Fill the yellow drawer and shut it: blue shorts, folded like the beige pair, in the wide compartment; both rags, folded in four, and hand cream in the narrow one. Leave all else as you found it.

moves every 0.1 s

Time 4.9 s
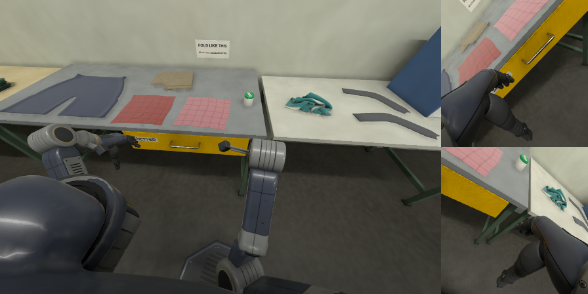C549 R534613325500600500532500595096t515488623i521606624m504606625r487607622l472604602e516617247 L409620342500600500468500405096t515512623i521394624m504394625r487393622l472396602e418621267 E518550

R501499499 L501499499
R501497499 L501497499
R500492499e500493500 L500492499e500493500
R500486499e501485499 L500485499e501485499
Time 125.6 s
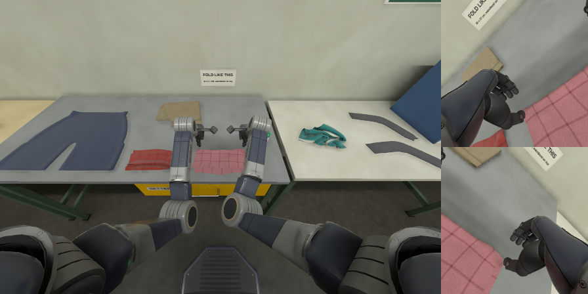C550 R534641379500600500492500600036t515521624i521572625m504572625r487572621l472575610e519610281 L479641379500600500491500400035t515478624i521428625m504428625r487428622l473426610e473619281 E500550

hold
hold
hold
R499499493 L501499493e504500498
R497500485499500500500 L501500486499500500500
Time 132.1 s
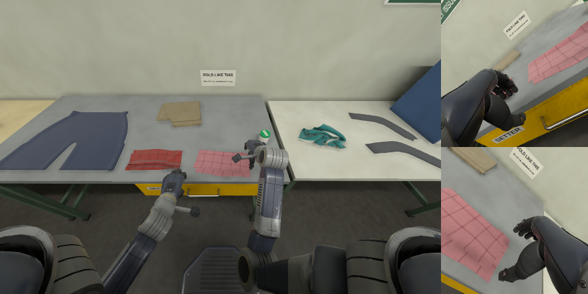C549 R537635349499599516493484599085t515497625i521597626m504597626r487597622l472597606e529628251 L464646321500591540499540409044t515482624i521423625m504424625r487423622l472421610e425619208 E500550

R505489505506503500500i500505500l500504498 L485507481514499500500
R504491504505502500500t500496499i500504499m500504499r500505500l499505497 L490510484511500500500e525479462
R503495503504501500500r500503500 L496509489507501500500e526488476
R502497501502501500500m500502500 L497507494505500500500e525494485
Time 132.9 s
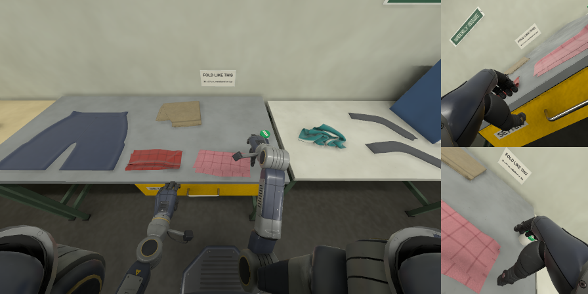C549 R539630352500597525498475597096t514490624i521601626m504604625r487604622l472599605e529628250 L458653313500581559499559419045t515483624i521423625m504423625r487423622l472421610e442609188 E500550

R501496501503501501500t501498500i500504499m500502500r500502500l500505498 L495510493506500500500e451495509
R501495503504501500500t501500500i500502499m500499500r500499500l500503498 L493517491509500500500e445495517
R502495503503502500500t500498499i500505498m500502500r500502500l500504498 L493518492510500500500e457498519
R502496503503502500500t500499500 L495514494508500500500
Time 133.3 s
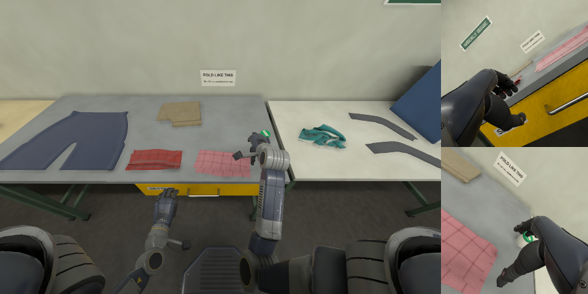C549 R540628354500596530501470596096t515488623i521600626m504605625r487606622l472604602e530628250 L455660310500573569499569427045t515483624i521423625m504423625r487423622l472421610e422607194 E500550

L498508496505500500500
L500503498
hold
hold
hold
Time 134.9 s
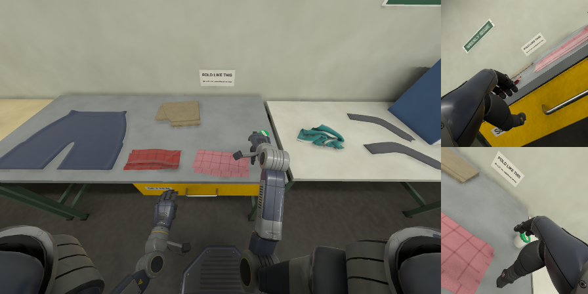C549 R541628354501595531501469595096t515488623i521601626m504606625r487607622l472605602e533628249 L456662310501571570499570429045t515483624i521423625m504423625r487423622l472421610e421607196 E500550

B500452501
B500452500
B500460500
B500474500
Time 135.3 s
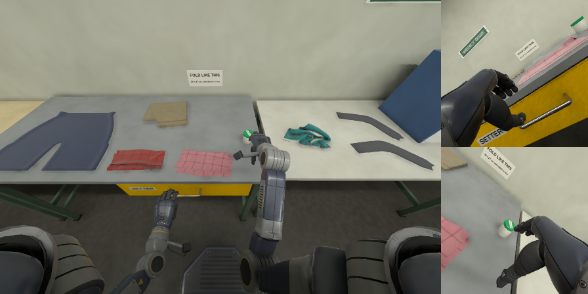C549 R539628354500595531501469595096t515488623i521601626m504606625r487607622l472605602e528628249 L453661310500571571498571429045t515483624i521423625m504423625r487423622l472421610e416607196 E500550

hold
hold
hold
hold
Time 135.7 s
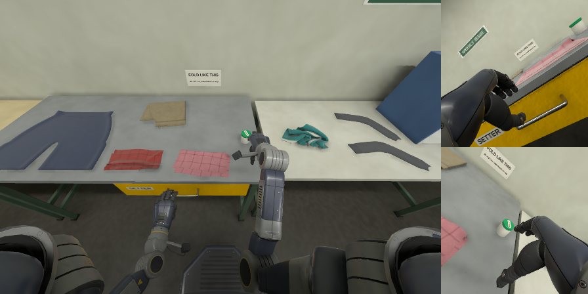C549 R540628354501595531501469595096t515488623i521601626m504606625r487607622l472605602e531628249 L455662310501571570499570429045t515483624i521423625m504423625r487423622l472421610e419607196 E500550

hold
hold
hold
hold
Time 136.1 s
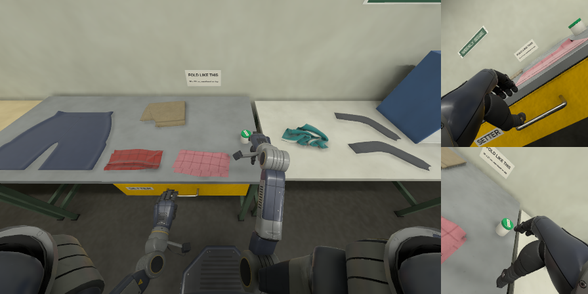C549 R540628354500595531501469595096t515488623i521601626m504606625r487607622l472605602e530628249 L454661310500571571499571429045t515483624i521423625m504423625r487423622l472421610e418607196 E500550

hold
hold
L502504499501500500500i500501500r500501500
L503509500502500500500i501500500r500502500l500501500
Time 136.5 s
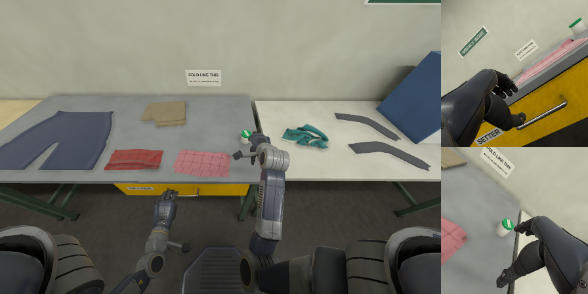C549 R540628354500595531501469595096t515488623i521601626m504606625r487607622l472605602e530628249 L455662310500571571499571429045t515483624i521423625m504423625r487423622l472421610e418607197 E500550

L504514502502500500500t501495500i500502500m500501500
L503518503503500500500t500497500i500503500m500503500r500502500
L503520504504500500500t501495500m500501500l500502500
L503519505503500500500t500499500i500503500m500503500r500503500
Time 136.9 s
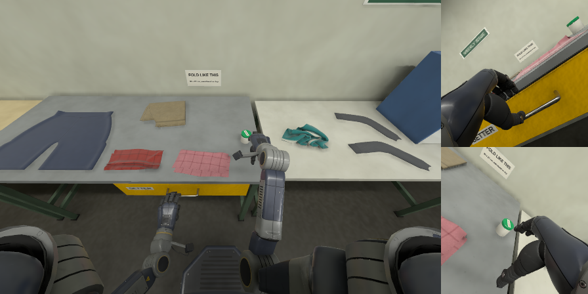C549 R540628354500595531501469595096t515488623i521601626m504606625r487607622l472605602e530628249 L456670311501567574499574433039t515479624i521426625m504425625r487425622l472423610e418612203 E500550

L503517507503500500500t500497500m500501500l500503500
L502516507503500500500t500491498i500505499m500503499
L501516508502500500500t500499500i500501500m500501500
L500515510t500503500i500499500
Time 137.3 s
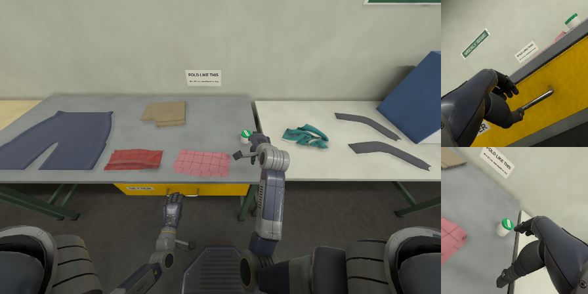C549 R540628354500595531501469595096t515488623i521601626m504606625r487607622l472605602e530628249 L457676315501564576499576436030t515473623i521429625m504427625r487427622l472425610e420617209 E500550

L500513512
L500512513e510510510
L500511513
L500510513
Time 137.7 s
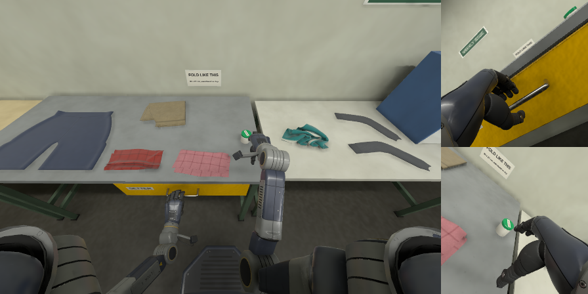C550 R540628354500595531501469595096t515488623i521601626m504606625r487607622l472605602e530628249 L456682320501564577499577436036t515478624i521427625m504427625r487427622l472425610e423622214 E500550

L501507510
L501504507
L500502504
hold
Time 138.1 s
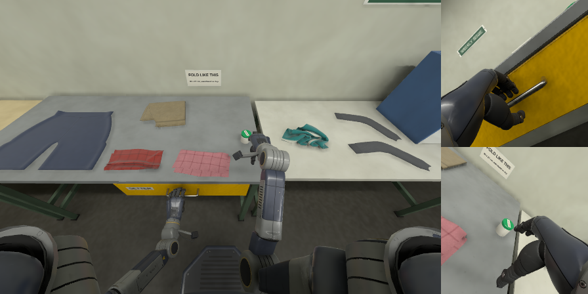C550 R540628354500595531501469595096t515488623i521601626m504606625r487607622l472605602e530628249 L457685325501564577499577436036t515478624i521427625m504427625r487427622l472425610e425624217 E500550

hold
hold
Lt500496500i500504500m500505500r500505500l500504500
hold
Li500504500m500505500r500505500l500504500
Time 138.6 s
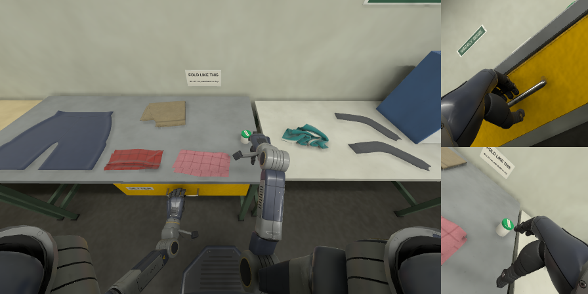C550 R540628354500595531501469595096t515488623i521601626m504606625r487607622l472605602e530628249 L457685325501564577499577436029t515475624i521431625m504432625r487432622l472429610e425624218 E500550

Lt500497500i500504500m500505500r500505500l500505500
Li500504500m500505500r500505500l500505500
Lt500497500i500504500m500505500r500505500l500506499
Lt500497500i500504500m500505500r500505500l500506499
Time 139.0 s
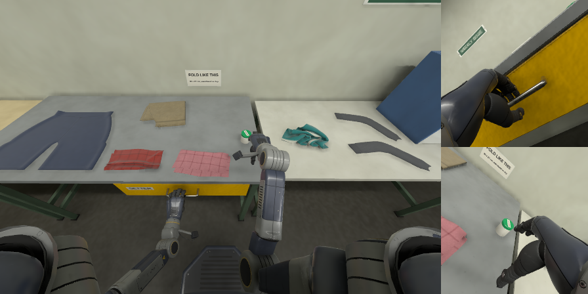C550 R540628354500595531501469595096t515488623i521601626m504606625r487607622l472605602e530628249 L457685325501564577499577436021t515472624i521436625m504438625r487438622l472436609e425624218 E500550

Lt500497500i500504500m500505500r500505500l500506500
Lt500497500i500504500m500505500r500505500l500505500
Lt500497500i500504500m500505500r500505500l501505500
Lt500496500i500504500m500505500r500506500l501505500
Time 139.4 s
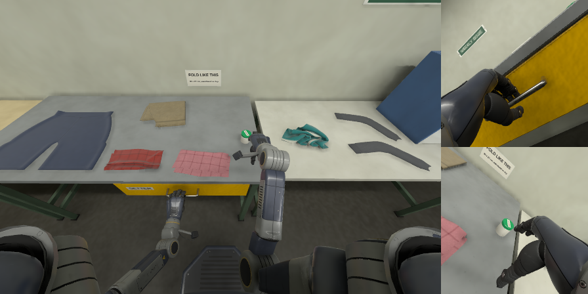C550 R540628354500595531501469595096t515488623i521601626m504606625r487607622l472605602e530628249 L457685325501564577499577436013t515469624i521440625m504443625r487443622l472441609e425624218 E500550

Lt500496500i500504500m500505500r500501500l500505500
Lt500496500i500505500m500505500l500501500
Lt500496500i500505500r501499499l500499500
Lt500496500i500505500m500501499
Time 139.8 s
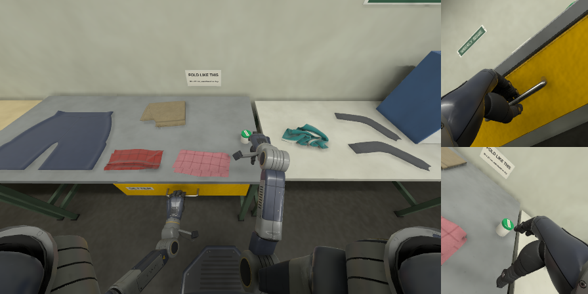C550 R540628354500595531501469595096t515488623i521601626m504606625r487607622l472605602e530628249 L457685325501564577499577436002t516464624i521445626m504448626r487443622l472443609e425624217 E500550

Lt499496500i500501500m500500499
Lt499496500
Lt500495498i500506498m501503499r500501500l500501500
Lt502484493i499512495m501507497r500503499l500502499
Lt504474488i499518493m501509496r500504498l501503499
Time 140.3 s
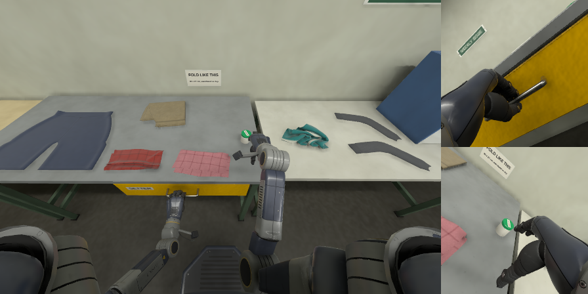C550 R540628354500595531501469595096t515488623i521601626m504606625r487607622l472605602e530628249 L457685325501564577499577436000t515461624i521447626m504449625r488444622l472443609e425624217 E500550

L501499498t504473487i498518492m500509496r500505498
hold
Lm500504498r500502500
hold
Lr501502500
L502497497
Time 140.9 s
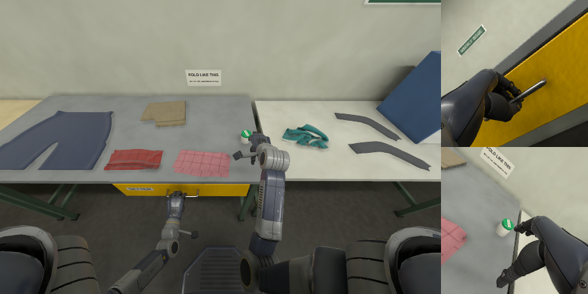C550 R540628354500595531501469595096t515488623i521601626m504606625r487607622l472605602e531628249 L456686325501565576499576435000t516459623i526450625m504453624r487447621l473443609e425624217 E500550

L501497496i493516492r501503499l501503499
L501497494
L501497493
L501497492
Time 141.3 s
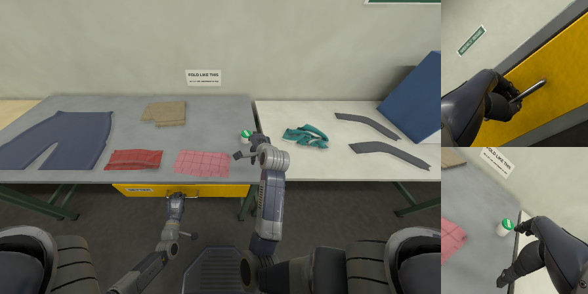C550 R540628354500595531501469595096t515488623i521601626m504606625r487607622l472605602e530628249 L456686323501565576499576435000t515459623i523449625m504453624r488448621l472443609e424623217 E500550

L501497492
L501497492
L501497492
L501497492
